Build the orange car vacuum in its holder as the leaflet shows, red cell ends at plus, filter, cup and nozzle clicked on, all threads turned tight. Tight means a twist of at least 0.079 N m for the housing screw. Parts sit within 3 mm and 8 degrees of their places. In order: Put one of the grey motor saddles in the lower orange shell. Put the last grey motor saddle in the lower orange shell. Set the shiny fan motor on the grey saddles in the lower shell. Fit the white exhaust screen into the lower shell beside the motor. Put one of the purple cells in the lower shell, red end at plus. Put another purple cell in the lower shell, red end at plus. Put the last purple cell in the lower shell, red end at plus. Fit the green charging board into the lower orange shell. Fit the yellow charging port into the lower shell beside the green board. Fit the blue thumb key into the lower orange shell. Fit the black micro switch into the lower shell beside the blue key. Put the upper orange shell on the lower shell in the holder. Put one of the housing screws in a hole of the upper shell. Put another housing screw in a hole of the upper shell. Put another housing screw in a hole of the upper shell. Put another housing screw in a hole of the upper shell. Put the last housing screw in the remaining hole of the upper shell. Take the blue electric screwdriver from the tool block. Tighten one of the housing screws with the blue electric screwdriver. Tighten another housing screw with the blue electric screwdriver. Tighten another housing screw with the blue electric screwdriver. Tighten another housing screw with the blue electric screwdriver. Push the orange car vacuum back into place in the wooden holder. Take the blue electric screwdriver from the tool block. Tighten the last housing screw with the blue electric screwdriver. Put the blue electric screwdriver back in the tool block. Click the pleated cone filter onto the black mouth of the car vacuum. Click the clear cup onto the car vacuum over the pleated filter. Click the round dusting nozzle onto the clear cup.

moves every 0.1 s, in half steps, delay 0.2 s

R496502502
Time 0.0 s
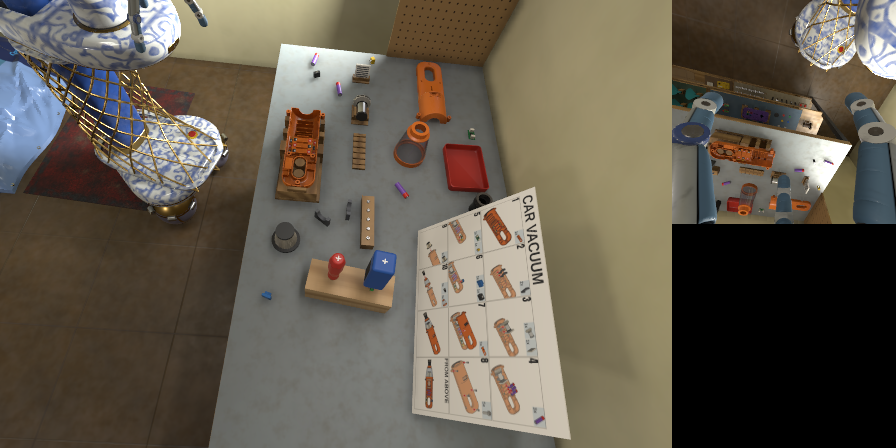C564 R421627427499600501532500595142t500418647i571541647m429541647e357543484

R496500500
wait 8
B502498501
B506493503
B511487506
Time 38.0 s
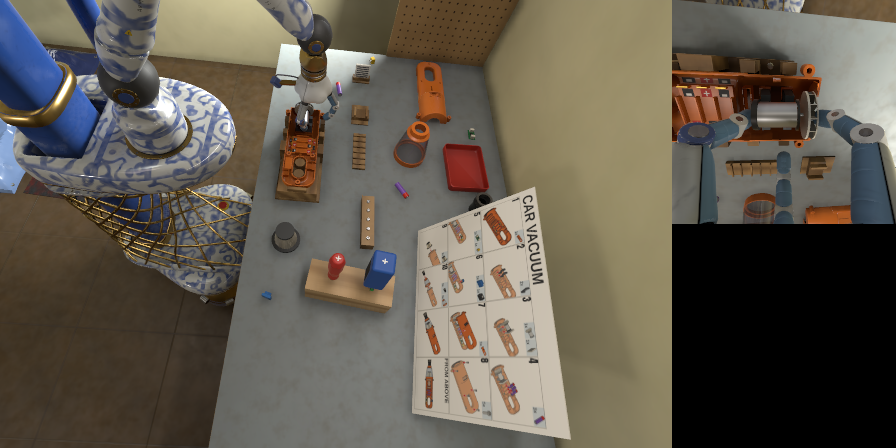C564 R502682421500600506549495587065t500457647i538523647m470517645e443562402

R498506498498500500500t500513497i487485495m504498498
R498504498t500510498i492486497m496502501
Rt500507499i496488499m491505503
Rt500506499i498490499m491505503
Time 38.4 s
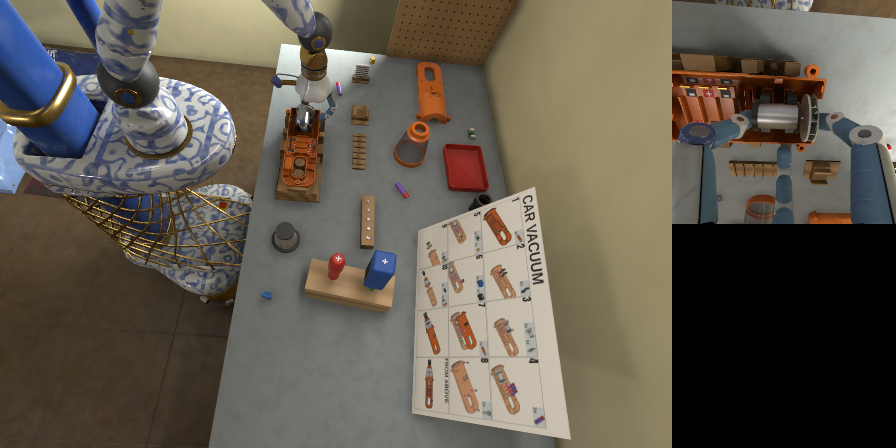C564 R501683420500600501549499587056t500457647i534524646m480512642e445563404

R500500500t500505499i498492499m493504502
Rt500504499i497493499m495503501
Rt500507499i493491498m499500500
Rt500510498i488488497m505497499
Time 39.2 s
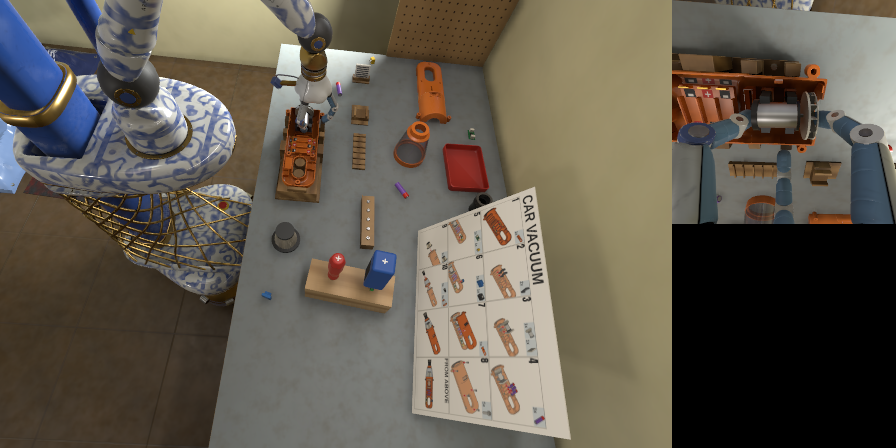C564 R501683420500600501549499587063t500457647i537524647m473516645e445563405

Rt500498500i503501500m496502500
Rt500497500i503501500m496502500
Rt500495500i504501500m491505501
Rt500498500i502500500m491505501
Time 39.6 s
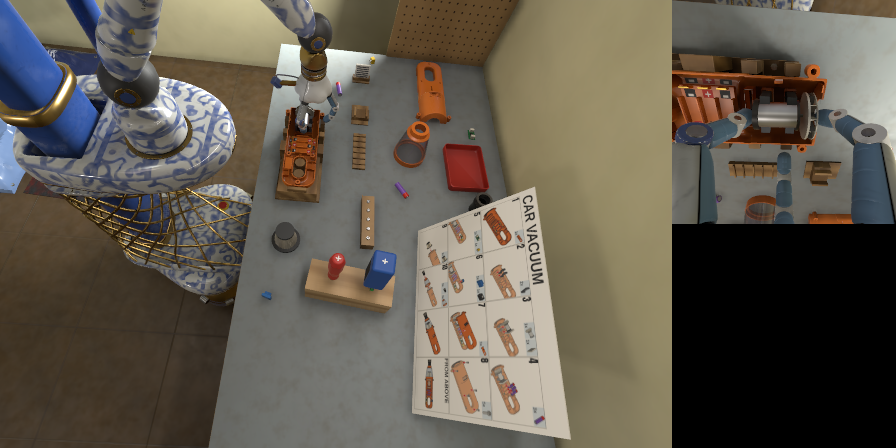C564 R501683420500600501549499587070t500454647i540525647m468519646e445563405

Ri501499500
Rm496502500
R500498500
R500492500
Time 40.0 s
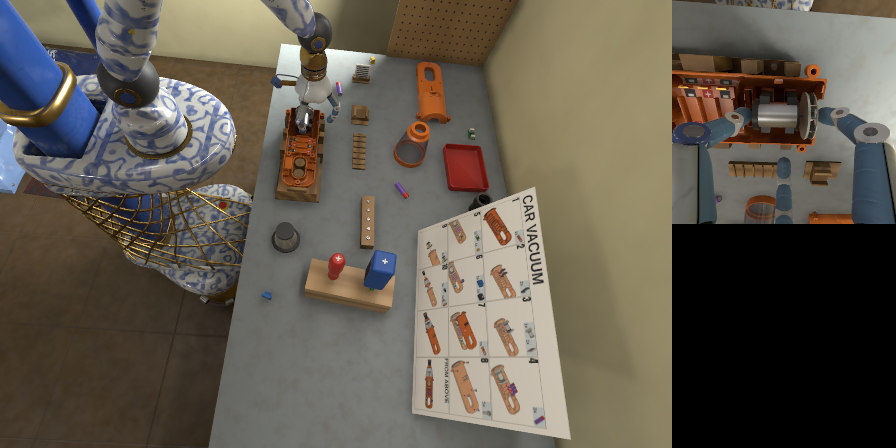C564 R501683420500600501549499587080t500451647i543525647m460523646e445563405

R500484500
R500474500
R500470500
R500472498
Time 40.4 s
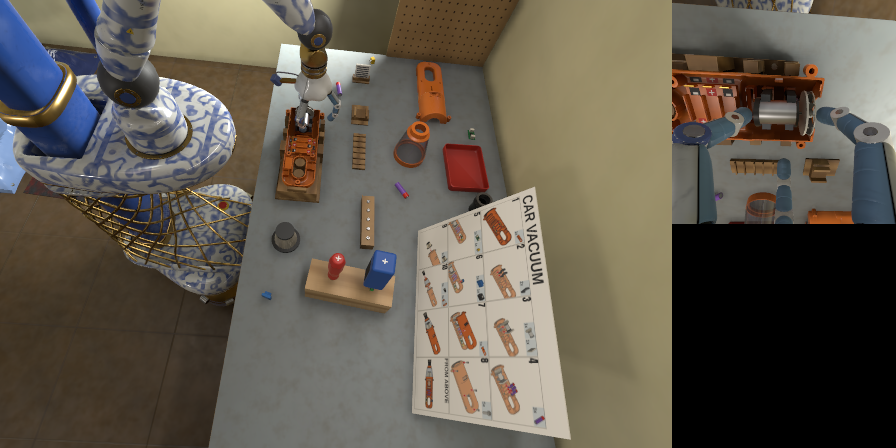C564 R501681420500600501549499587081t500451647i543525647m459524646e444563404

R500480500
R500492500
hold
hold
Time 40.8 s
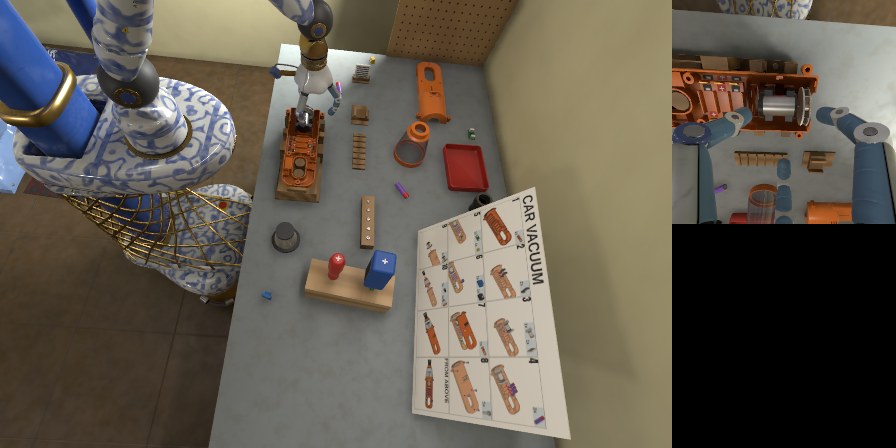C564 R501676420500600501549499587081t500451647i543525647m459524646e440561404

hold
R507494511500510500500t500505500i496498500m504498500
R519488526500522500500
R531484545500536502500t500505500i496498500m504498500
R541480558500550502500t500505500i496497500m504498500
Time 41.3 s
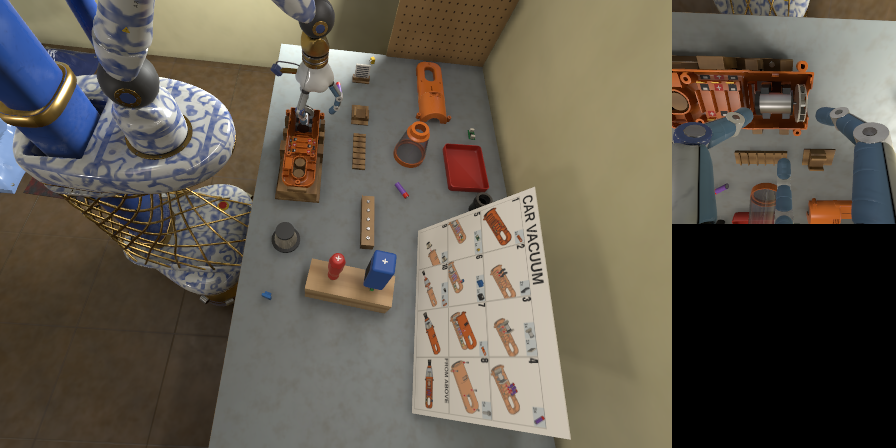C564 R503675422500600501554499584077t500454647i541524647m460523646e440561404

R546484565500556500500i496497500m504498500
R546488567500556500500t500504499i495497499m505497499
R546494567500556500500t500517496i479488494m521488494
R548498565500558498500t500505499i494497499m505497499
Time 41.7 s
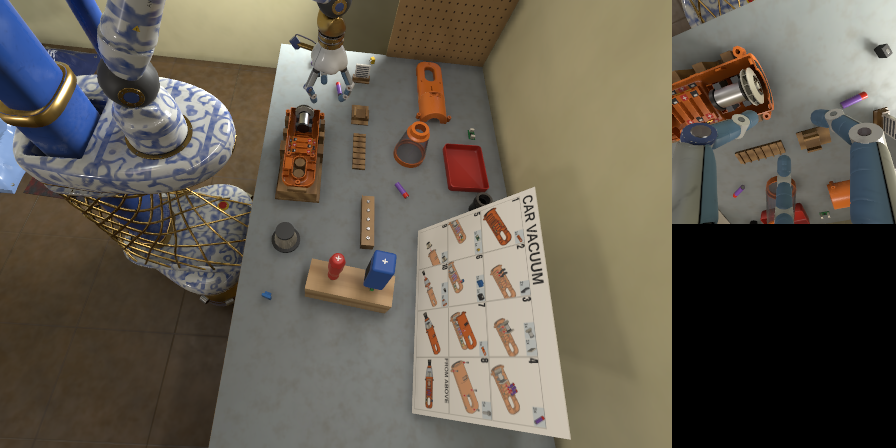C564 R511672435499600500581501559067t500459647i537521647m464521646e446565410

R546498565500558498500t500497501i503502501m496502501
R546498567502558500500
R546500565502558500500m493504502
R546502565500556498500
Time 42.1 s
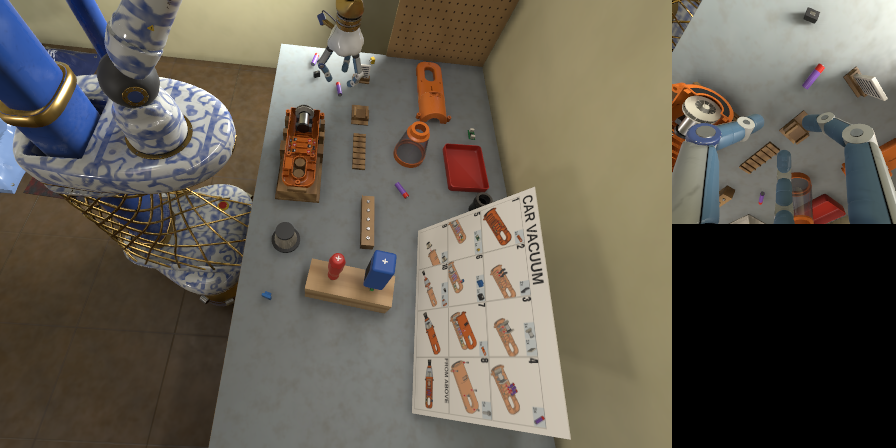C564 R521671449499600500598501519054t500464646i530517646m470517645e453572420

R546500565500556498500
R548502567502558498500
R548508565502556498500
R543518560500552498500
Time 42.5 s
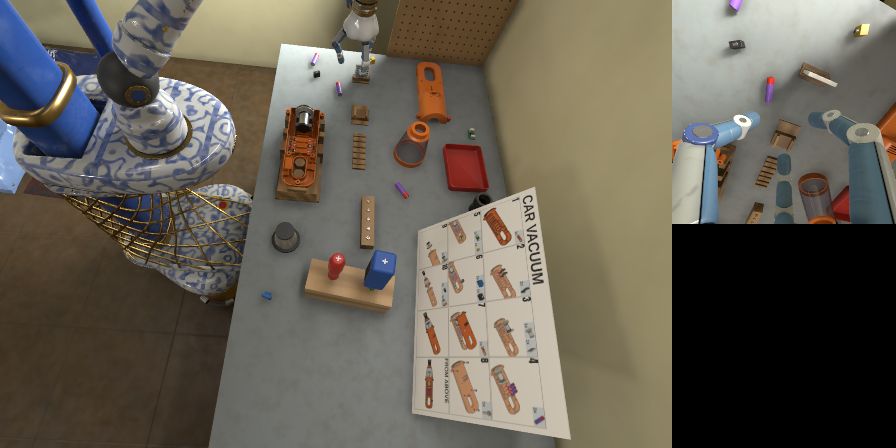C564 R531671464499600499597501475063t500461647i534520647m466520647e460582430

R527530539500534498500
R512536517502514498500
R504524504
R502512500
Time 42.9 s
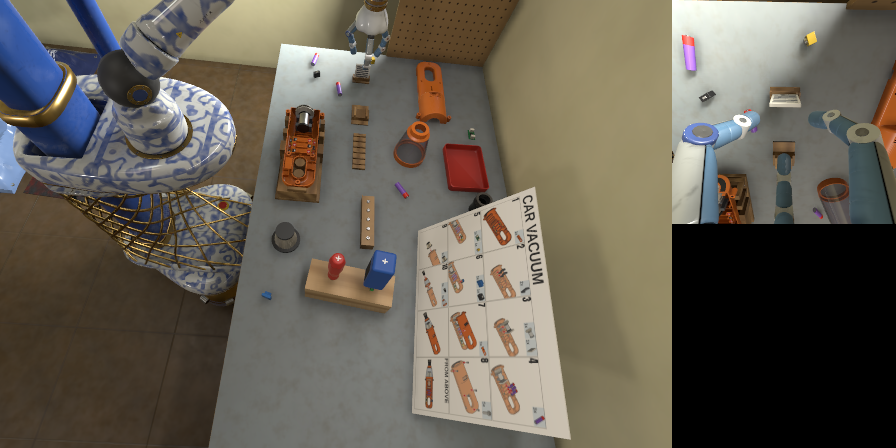C564 R539676475499600499584500446063t500461647i534520647m466520647e467597438

R500504500500500500500
hold
hold
R500508498
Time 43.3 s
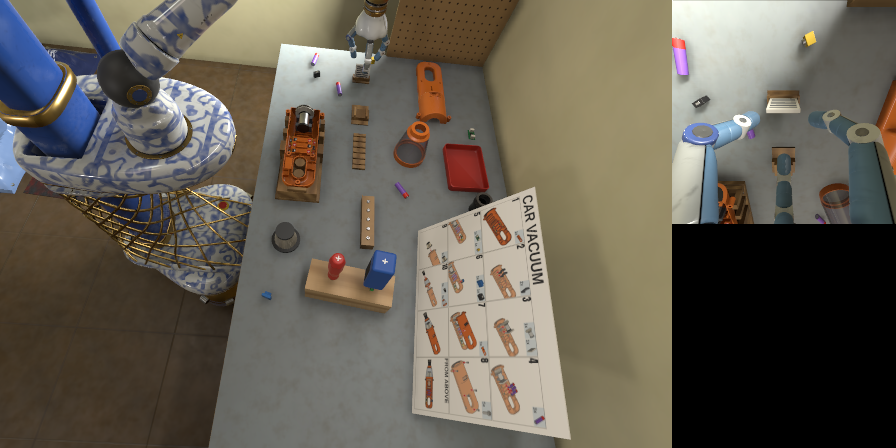C564 R539679475499600499584500446063t500461647i534520647m466520647e468599439

R500516498502500500500
R498526498
R498532498
R498530498
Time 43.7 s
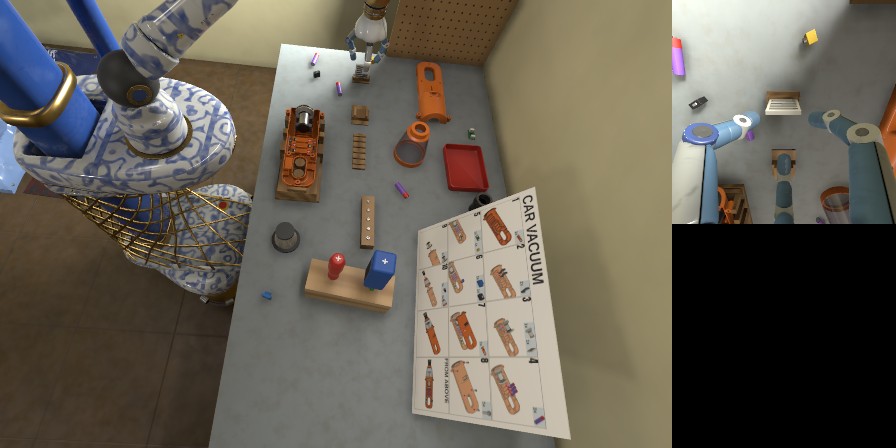C564 R539681475500600500584500446063t500461647i534520647m466520647e468599439

R500524498
R500516500
R500510500
hold
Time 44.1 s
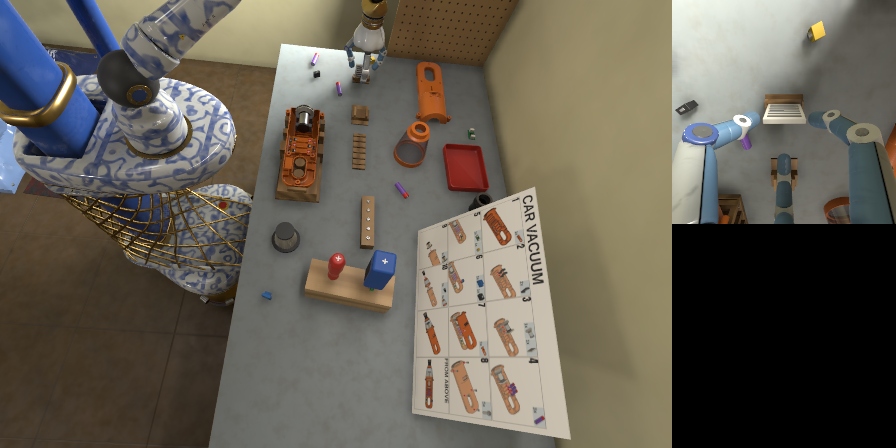C564 R539687474499600500584501446063t500461647i534520647m466520647e469600439

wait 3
Rt500503500i498499500m502498500
Rt500505500i496497500m504497500
Rt500505500m504497500
Rt500505500i496497500m505498500
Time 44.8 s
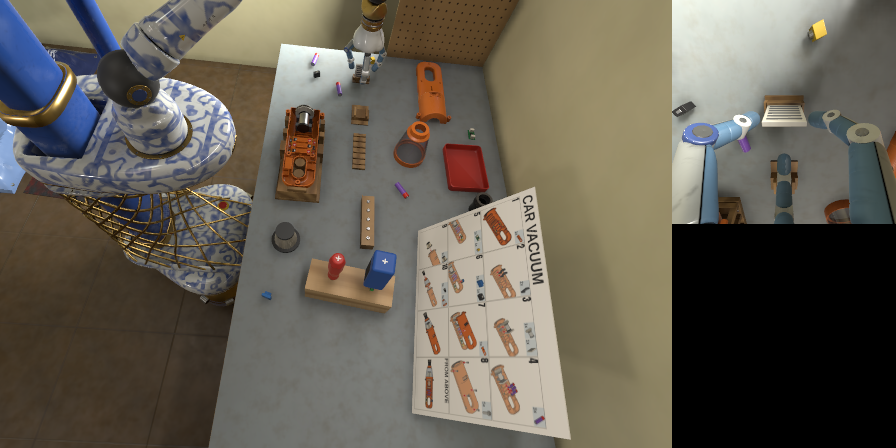C564 R539688474500600500584501446062t500461647i534520647m466520647e469601439

Rt500505500i495498500m505498500
Rt500501500i498499500m501500500
Rt500504498i494496498m504497498
R500500500t500507497i491493496m508495497
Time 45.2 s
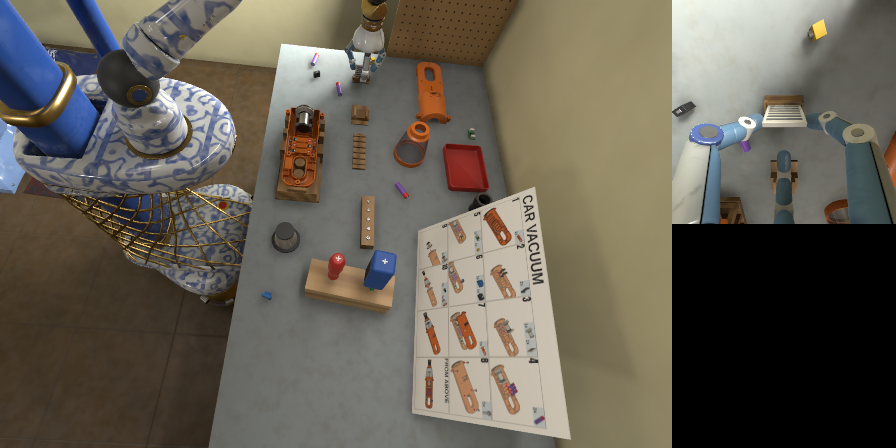C564 R539688474500600500584501446052t500467647i530518647m471517647e469601439

Rt500509497i489492496m510494496
R500494500m507496498
R500488498t500509498i490491497m504498499
R498476496
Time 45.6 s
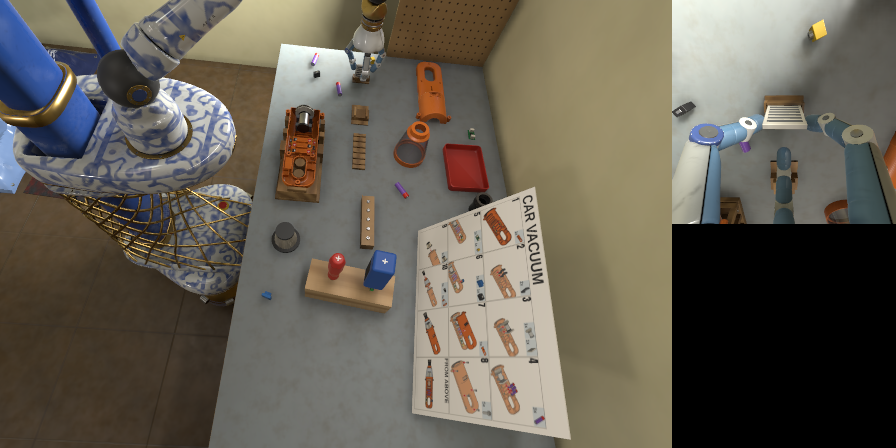C564 R539688474500600500584501446044t500468646i528518646m478512644e469601439

R495466491502500500500i491490497
R483456472504500500500
R468452449506500501500
R453454423510500503500i493488497
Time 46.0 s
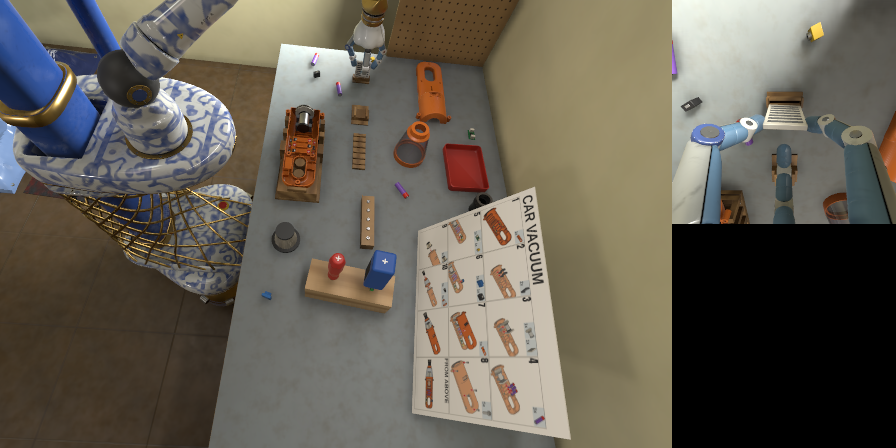C564 R538683474500600501584501446041t500468646i527519646m482510643e468597438

R443458404512500503500
R436458395514500502500e442414430
R434460395513500505500
R436464395513498505500
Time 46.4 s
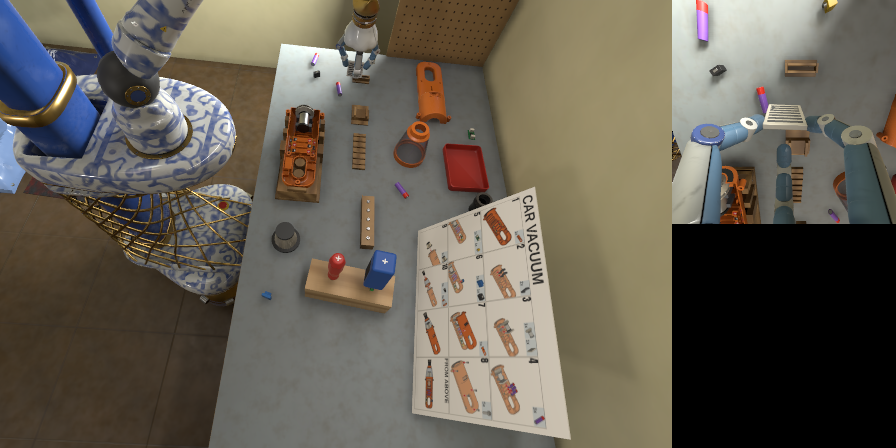C564 R529674458499600508584505446041t500468646i527518646m482510643e459579427

R438464394513498505500
R434464393511500505500
R434470393509500505500
R436486395511500505500
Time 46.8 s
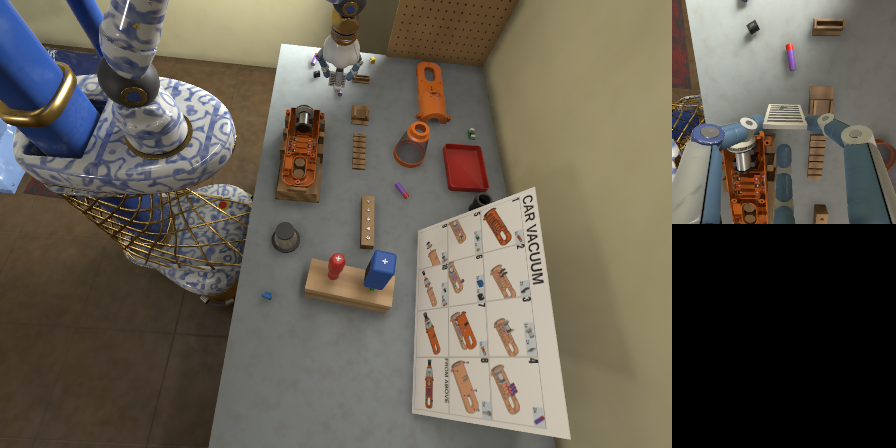C564 R515665436498598519584512448041t500468646i528518646m482510643e445565411

R438504392513500507500i492488496
R448536399521500506500
R462564414527498505500
R480564446519498504500
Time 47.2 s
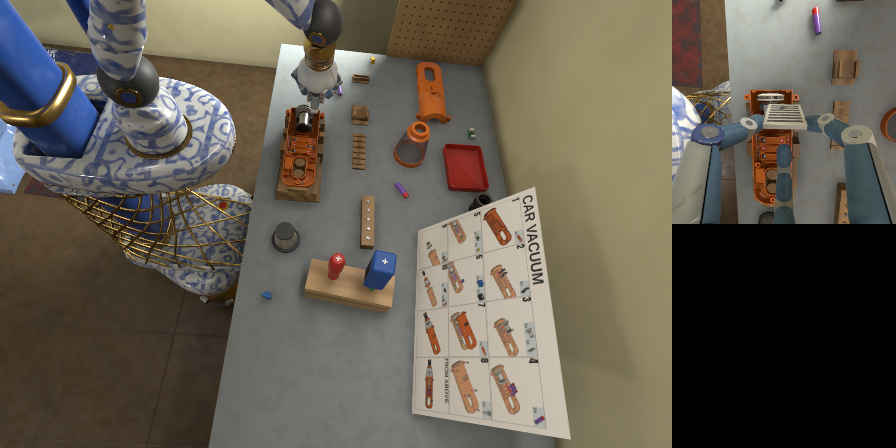C564 R501662413496596528584519449041t500468646i528518646m482510643e434559400

R491548477506500501500
R495528492
R500514496500500500500i493487496
hold
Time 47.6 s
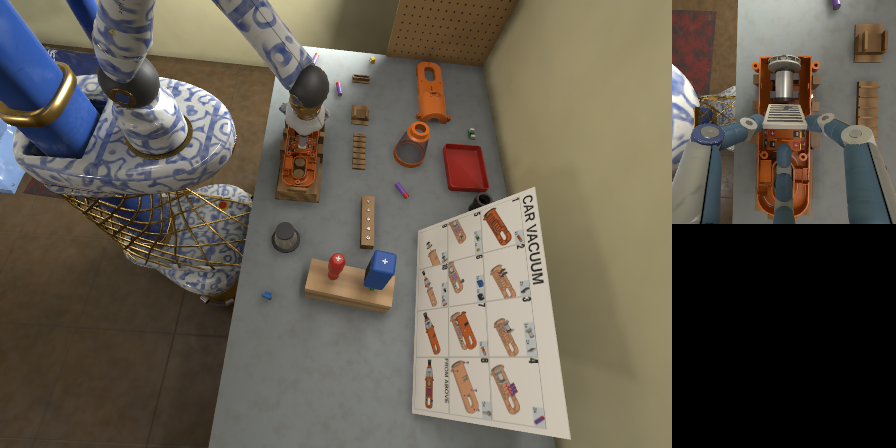C564 R496674401494591541584527453041t500468646i528518646m482510643e442562394

hold
hold
hold
hold
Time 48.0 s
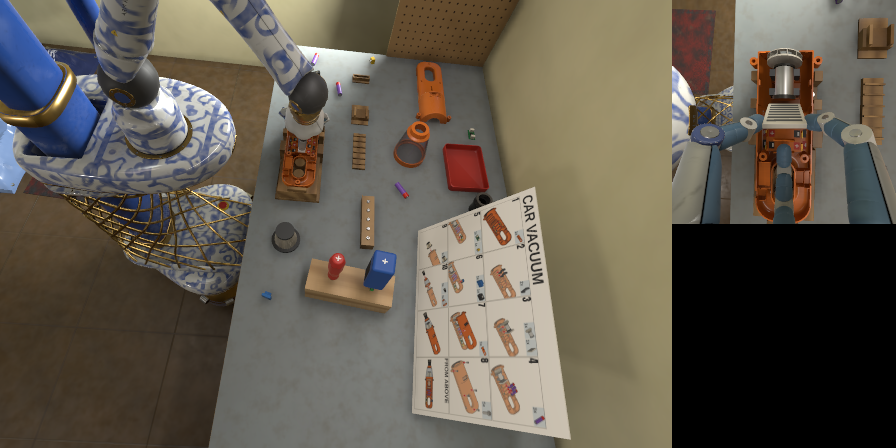C564 R496676401493591541584527453041t500468646i529517646m482510643e444562394

R498502500
R498506500
R498508502
R498508502
R500508500
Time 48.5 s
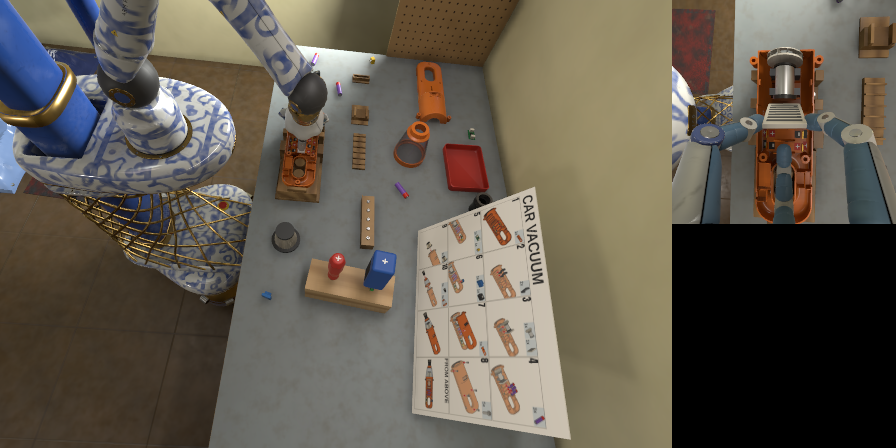C564 R496677401494591541584527453041t500468646i529517646m482510643e444562394

R500508496
R500508496
R500506498
R502502498
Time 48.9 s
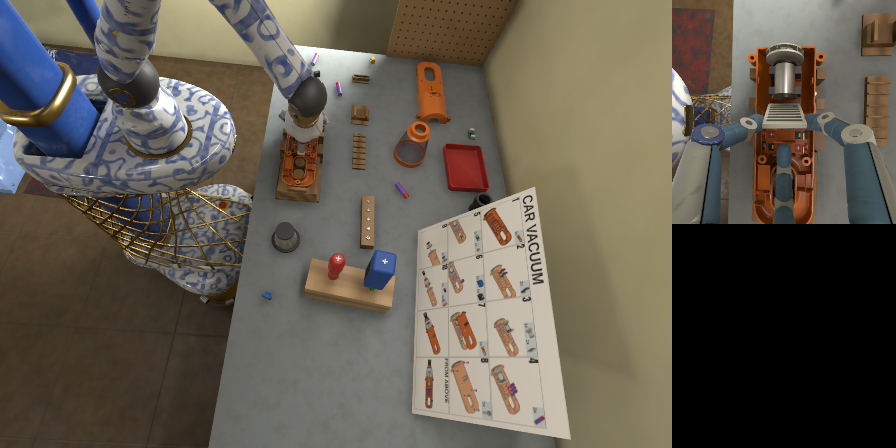C564 R495678400493591541584527453041t500468646i529517646m482510643e445563394

R504500500496500498500
R502498504490500497500
R501496508482500498500
R499496512473502497500
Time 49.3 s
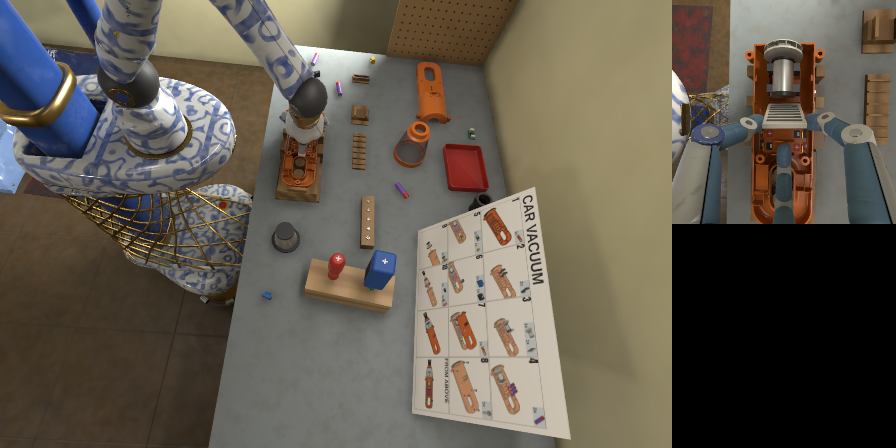C564 R496679400494592539584526452041t500468646i529517646m482510643e445563394

R498496516467500496500
R496496519465500496500
R496498521467500496500
R498500520471500495500
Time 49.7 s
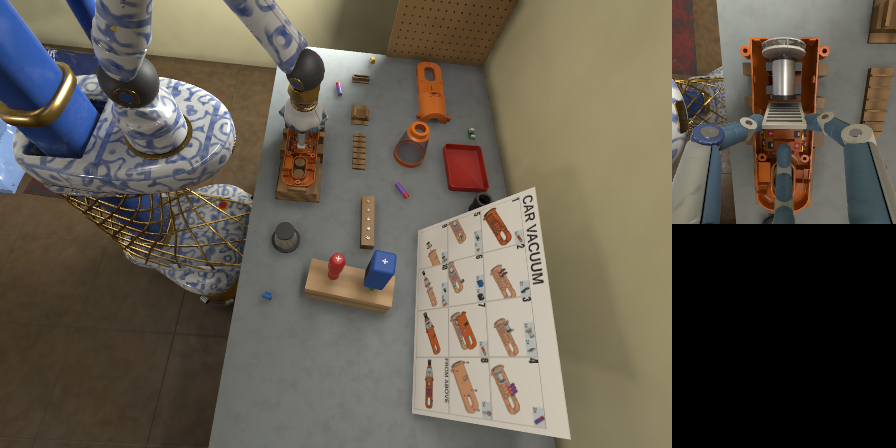C564 R496678402497598519585513448041t500468647i529516646m482510643e440561399

R496506519475500497500
R497510510484500500500
R498510502
R498510500
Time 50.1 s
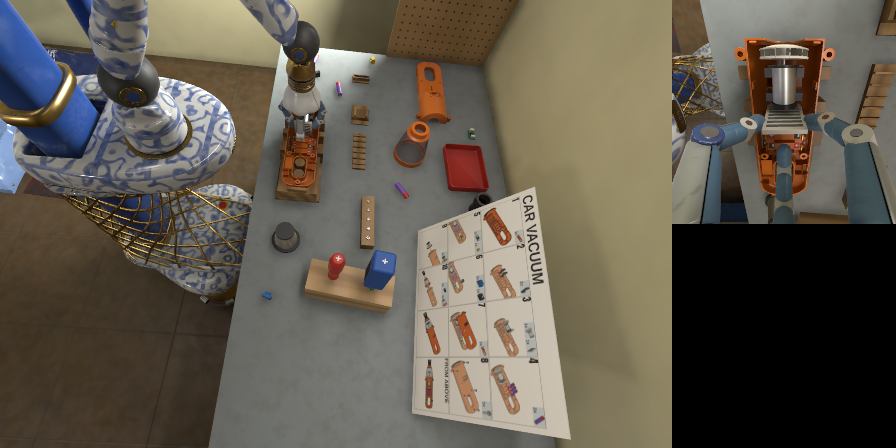C564 R495678406500600500585500447041t500468646i529517646m482510643e436559405

R500510500
hold
hold
hold
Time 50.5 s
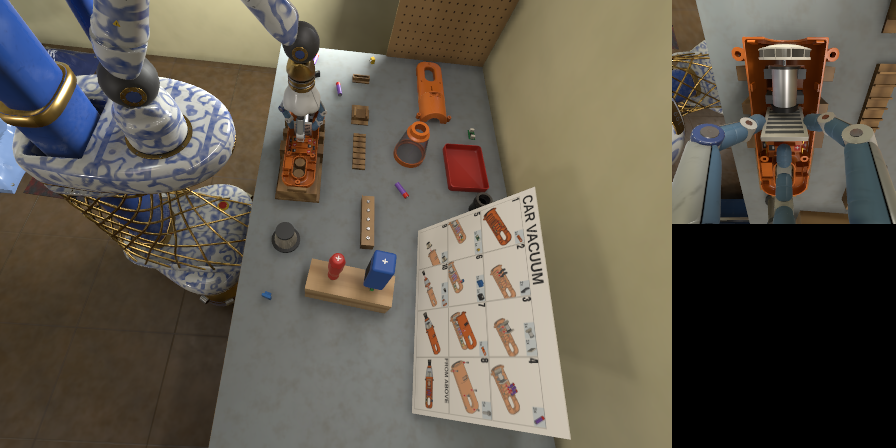C564 R495680406500600499585499447041t500468646i529517646m482510643e436560407

R498500500504500500500
R498496498510502497500
R497496494516502496500
R499496490521502494500
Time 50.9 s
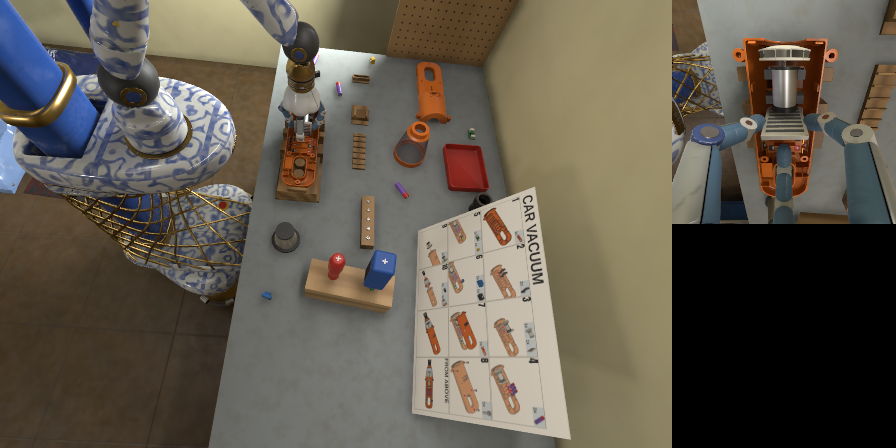C564 R495679406500600501585500447041t500468646i529517646m482510643e436560406

R499498488525502493500
R496500486525500493500
R499504488519500494500
R499504492511502495500
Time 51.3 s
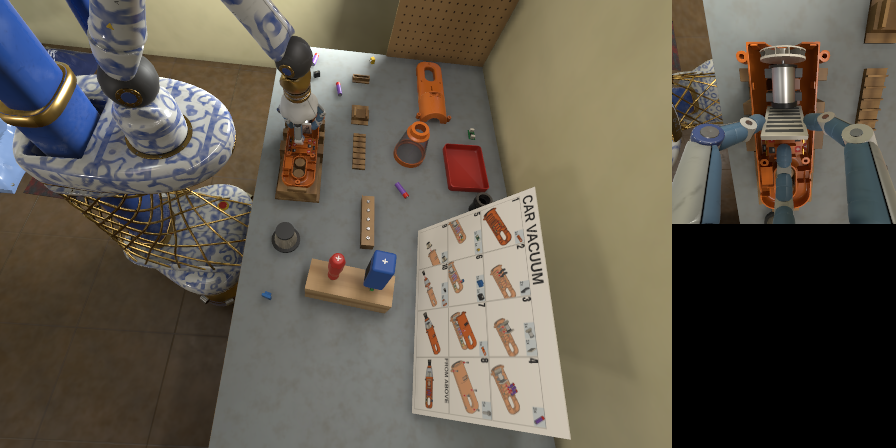C564 R495679404505598517584505446041t500468646i529516646m482510643e435559401

R500502496506502497500
R500500498504500500500
hold
hold
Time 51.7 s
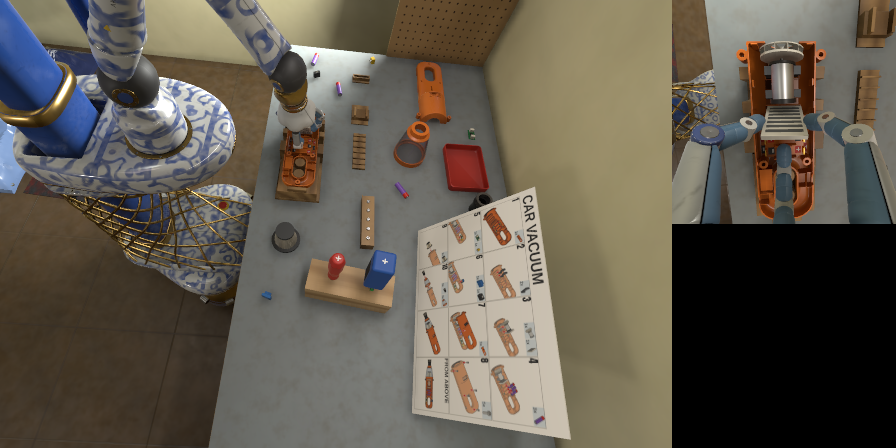C564 R495680403508596525584507446041t500468646i529516646m482510643e435559398

hold
R500502498
R502502498502500500500
R502504498
R500508498
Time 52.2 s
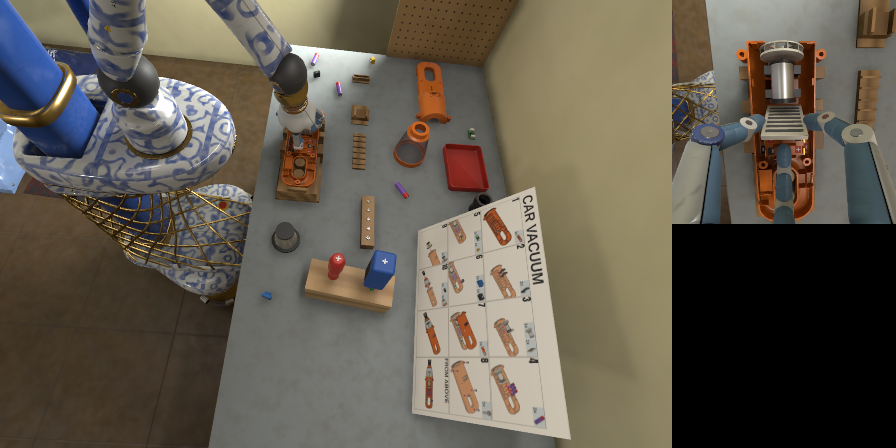C564 R495680403508596526584508446041t500468646i529516646m482510643e436559397

R498508498
R498506498
R498504498498500500500
R498502498496500502500
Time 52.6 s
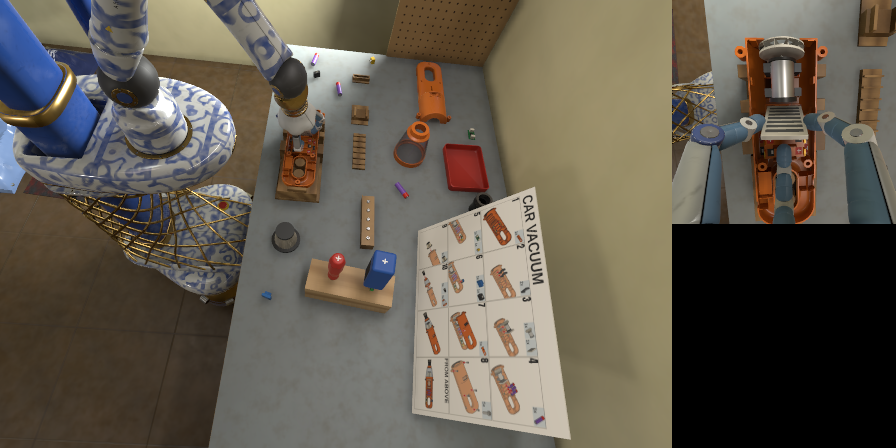C564 R495681403508596527584508446041t500468646i529516646m482510643e437559397

R498500502492500503500
R499500506484500504500
R499498510477500507500
R501498512473500509500
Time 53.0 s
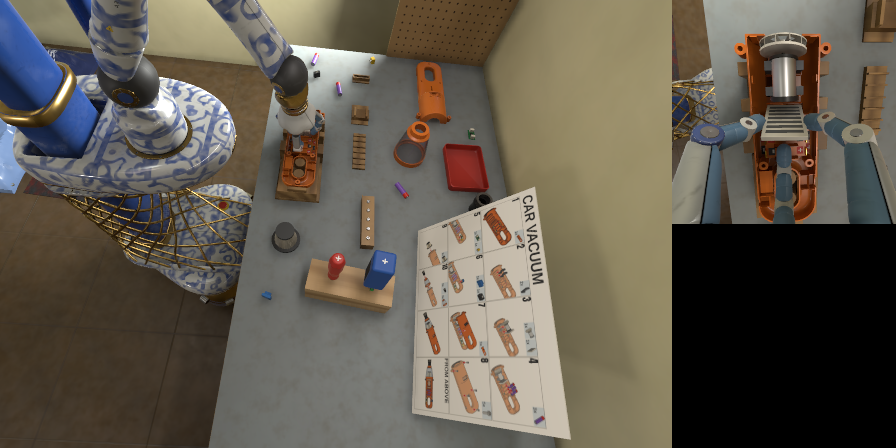C564 R494682402506597522584507446041t500468646i529517646m482510643e437559398

R504500514471498509500
R504502516469498508500
R504504514472500505500
R503506512476500505500
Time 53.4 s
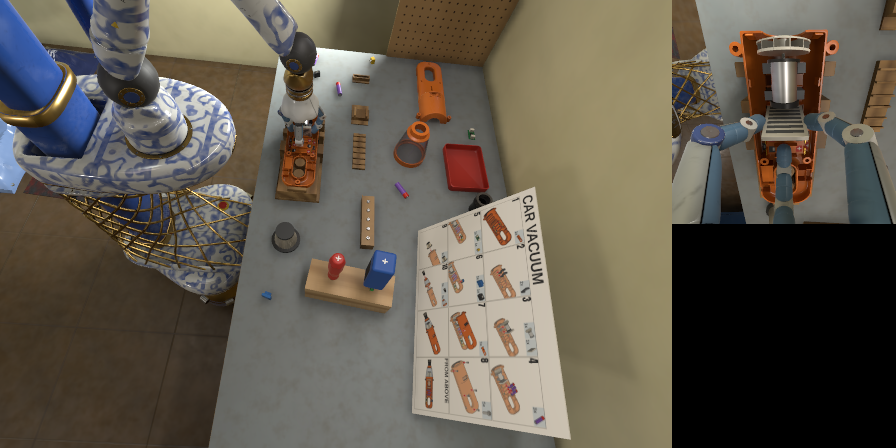C564 R495681404501600502584501445041t500468646i529517646m482510643e437560404

R503506506486500504500
R500506504
R500506500
R500506500
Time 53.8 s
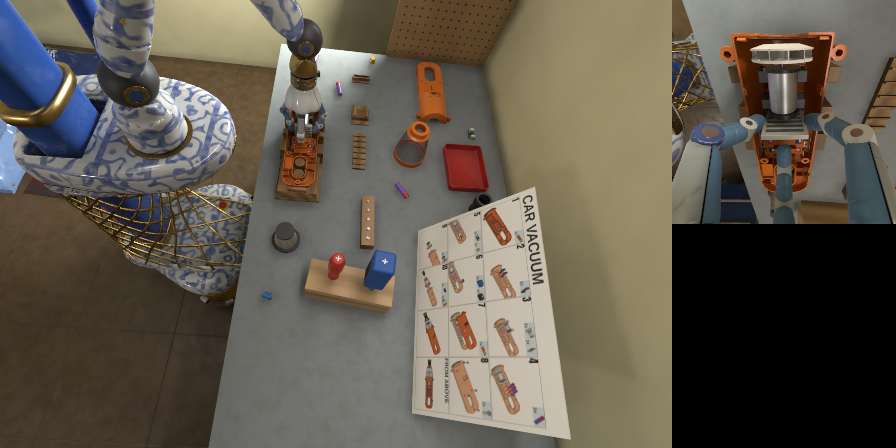C564 R495682406498599488584495446041t500468646i529517646m482510643e439562411

hold
hold
hold
Rt500505499i496494499
Rt500499500i499500500
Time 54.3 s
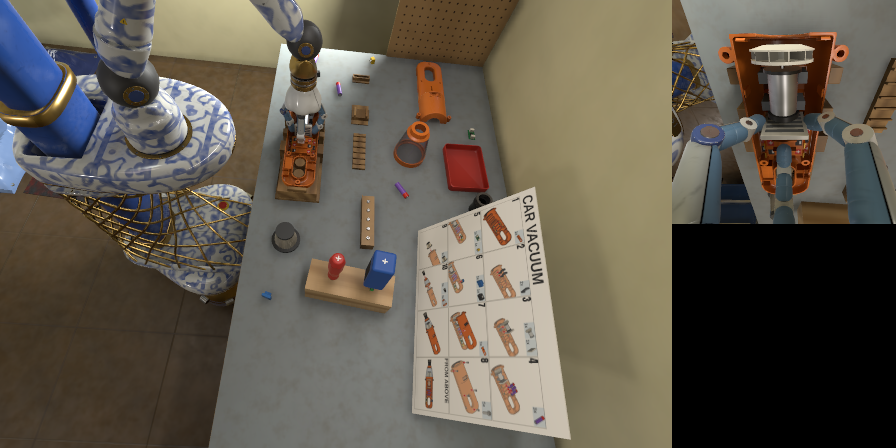C564 R495683406498599488584495446041t500468646i529516646m482510643e440562412

Ri501500500m499501500
Rt500498500i501501500m498501500
Rt500498500i502500500m497502500
R500500500t500498500i503501500m497502500
Rt500497500i504501500m497502501
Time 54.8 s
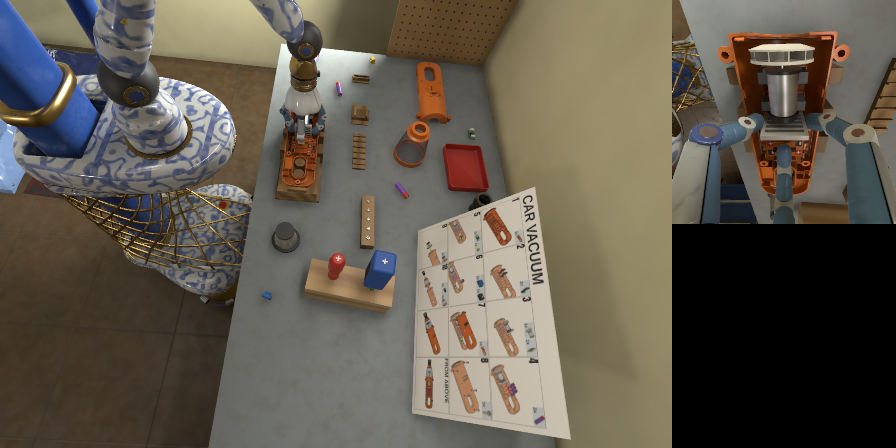C564 R495683406498599488584495446044t500466647i530518646m481511643e440562412

hold
Rt500497500i504502500m498501500
Rt500497500
Ri504503500
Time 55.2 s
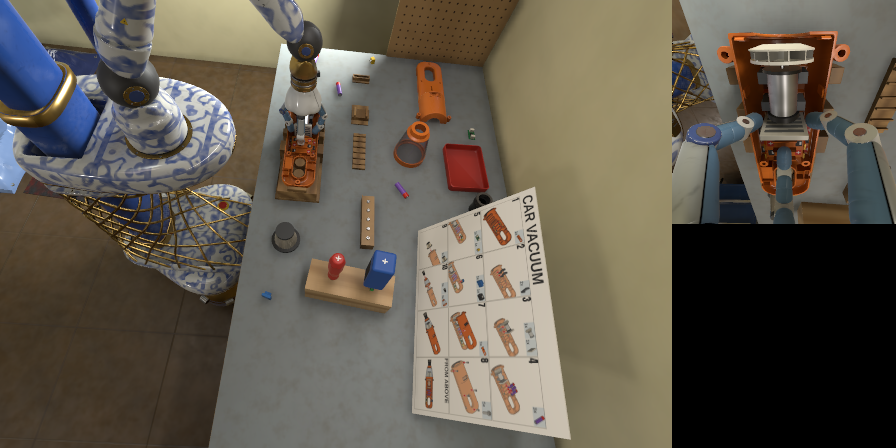C564 R495683406498599488584495446049t500464646i532518646m478513644e440562412

Rt500496500
R500498500i504504500
R500494500i505504501
R500484502t500496501i505505501
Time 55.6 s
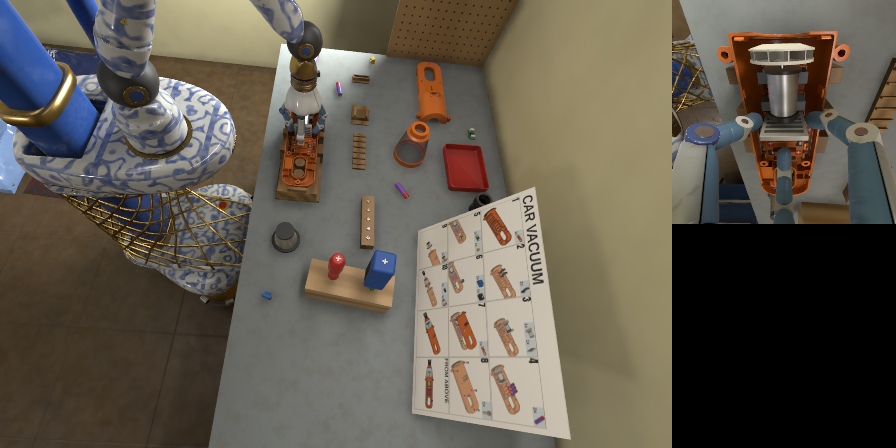C564 R495683406498599488584495446050t500464646i533517646m477513643e440562412

R500472502
R500470502t500501500i499500500m495502501
R500474500i496497500m493504502
R502482500t500503500m492504503
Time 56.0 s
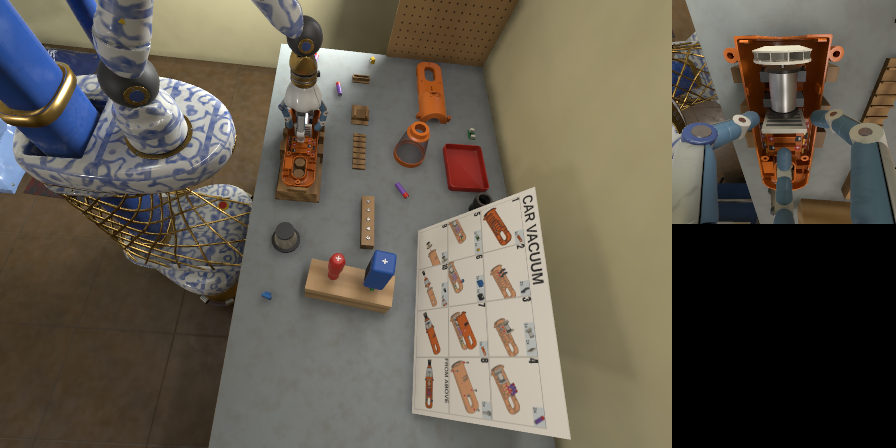C564 R495680406498599488584495446057t500460647i537522646m477514643e438561411

Rm494503502
R500498500t500501500
Rm498501501
hold
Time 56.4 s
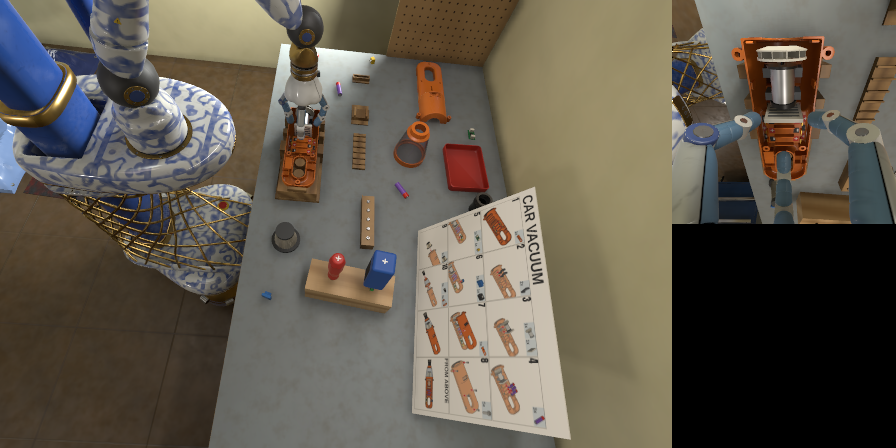C564 R495676406498599488584495446058t500462646i534519646m469517646e435560410

R502494498500506500500t500495500i503502500m495503500
R504482496500516498500m496503500
R522476483500528498500
R555480468500540498500e534516514
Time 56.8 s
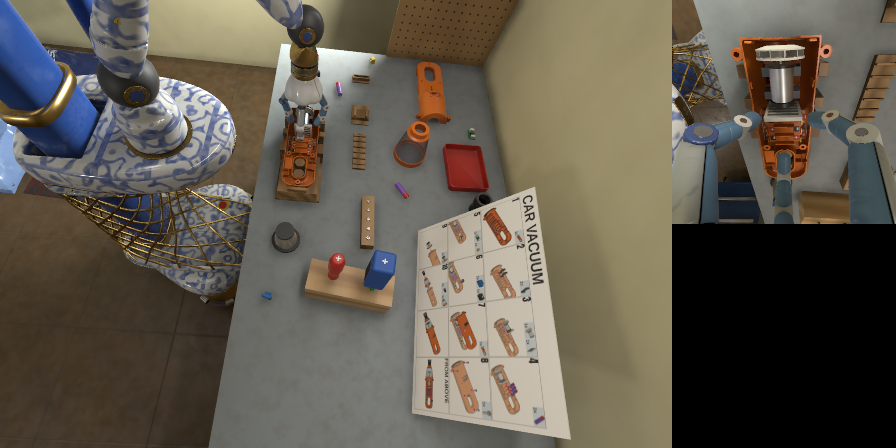C564 R496675406498599488582495443063t500460646i534519646m466519647e435560410

R582492457500544500500
R595506453500540500500
R601514450500534500500
R603518450500534498500
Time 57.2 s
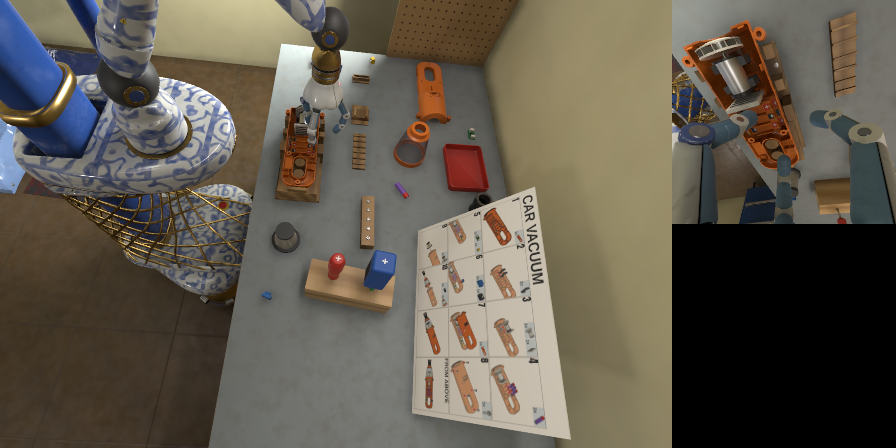C564 R509672399495599489562495422067t500458646i536521646m464521647e442563412

R603520450500534498500
R603520450498534500500
R603520450498532500500
R605520450498534498500
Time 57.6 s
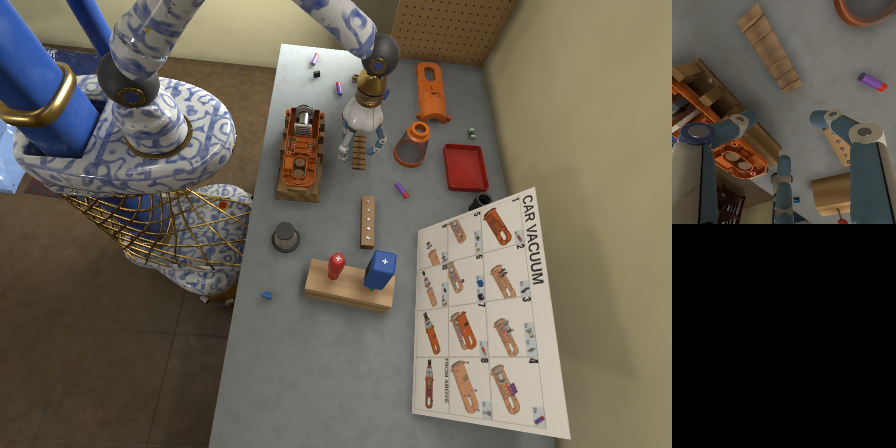C564 R531676389491599491540495408067t500458646i536521646m464521647e462576412

R597522453498532498500
R584526458500526498500
R572530464500522498500
R547534475500516498500
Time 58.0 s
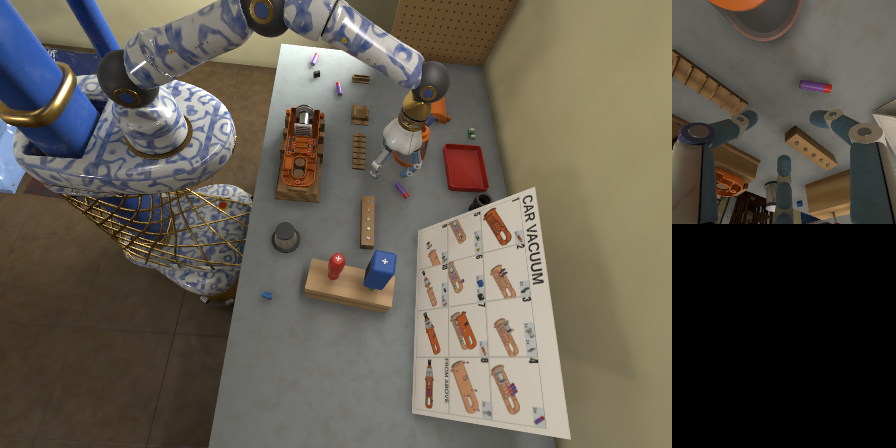C564 R553680379488599492516494402068t500458646i536521646m464521647e481598404

R521540486500508498500
R505528493
R502514498
R502506500
